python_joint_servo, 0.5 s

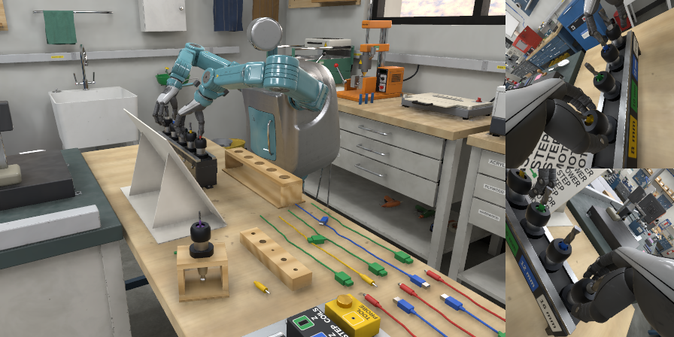R joints 142 61 -123 132 77 -55 52, 463 -207 148, 0 -1 -100, 93 38 0, 45, tips 15 17 124, 24 77 125, 6 77 125. L joints 126 37 -106 120 83 -50 41, 463 49 148, 0 0 -100, -67 74 0, 45, tips 15 -17 124, 24 -77 126, 6 -77 125. Torso joints 235. Base. Camera 964 1361 521, -47 -82 -34, -87 50 0
right.servo_j([2.473, 1.071, -2.147, 2.298, 1.349, -0.967, 0.915])
right.gripper.move(0.045)
right.move_thumb(0.015, 0.017, 0.124)
right.move_index(0.024, 0.077, 0.125)
right.move_middle(0.006, 0.077, 0.125)
left.servo_j([2.202, 0.647, -1.857, 2.098, 1.454, -0.866, 0.723])
left.gripper.move(0.045)
left.move_thumb(0.015, -0.017, 0.124)
left.move_index(0.024, -0.077, 0.126)
left.move_middle(0.006, -0.077, 0.125)
torso.move(0.235)
base.move(0.000, 0.000, 0.000)

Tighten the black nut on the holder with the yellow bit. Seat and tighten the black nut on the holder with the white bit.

right.servo_j([2.120, 1.110, -1.795, 1.960, 2.052, -1.022, -0.514])
right.move_thumb(0.015, 0.016, 0.124)
right.move_index(0.024, 0.076, 0.125)
left.servo_j([2.328, 0.368, -1.907, 2.121, 1.321, -1.333, 1.836])
left.move_thumb(0.015, -0.016, 0.124)
left.move_index(0.023, -0.077, 0.126)
torso.move(0.233)
